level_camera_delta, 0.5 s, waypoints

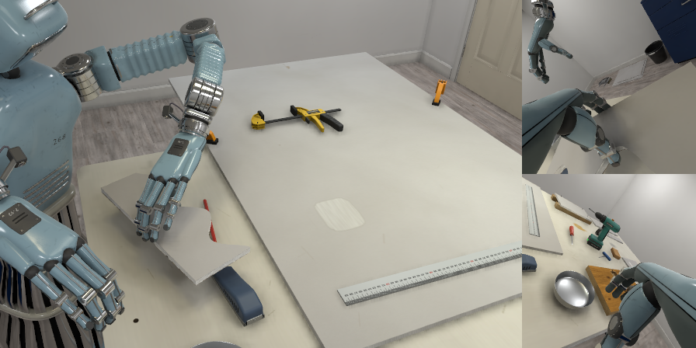R -246 540 480, 0 100 0, 89 0 -45, 108, tips 16 23 126, 25 155 127, 7 155 127, -11 156 122, -28 156 103. L -176 655 812, 6 100 1, 41 -4 91, 90, tips 13 -67 128, 30 -170 121, 11 -177 123, -15 -186 110, -35 -168 90. Camera 1590, 1 57 82, 100 -2 0

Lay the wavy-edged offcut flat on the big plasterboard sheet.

R501500500500500500500 L614498563500450501485t502483496i494511506m495512506r500500500l500500500
